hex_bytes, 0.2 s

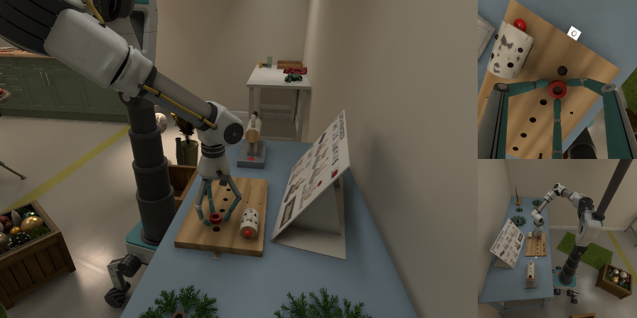R -62 499 595, 0 100 0, -99 0 14, 43, tips 0 -28 199, 24 14 200, -24 14 200. Base. Camera 511, 0 46 89, 100 -1 0

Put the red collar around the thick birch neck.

800800800800800800CD580082E8007D57E680082B7E7800800800800
